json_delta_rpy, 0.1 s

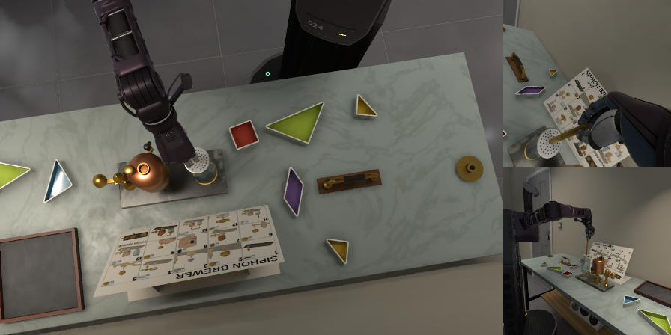R 493 -189 338, -3 -2 -100, 66 75 -4, 4, tips 13 30 104, 21 48 105, 5 46 105, -9 35 47, -18 35 43. Base. Camera 632 10 1266, -16 -6 -98, -36 93 0

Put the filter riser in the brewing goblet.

{"arm": {"position": {"x": -0.6, "y": 0.4, "z": -1.4}, "grip": 0.00, "index": {"index_x": -0.5, "index_y": -1.2, "index_z": 0.1}}}
